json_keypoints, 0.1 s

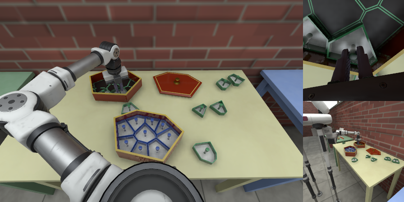R 767 173 65, 0 0 -100, 43 -90 0, 14. Base. Head 0 50. Camera 247 0 583, 65 0 -76, 0 -100 0
{"arm": {"points": [767.4, 173.2, 184.7, 759.9, 188.3, 64.7, 774.5, 157.9, 64.7]}, "base": [0.0, 0.0, 0.000], "head": [0.001, 0.869]}

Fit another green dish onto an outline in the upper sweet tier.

{"arm": {"points": [765.3, 174.2, 173.7, 760.8, 183.1, 53.7, 769.5, 165.1, 53.7]}, "base": [0.0, 0.1, 0.000]}
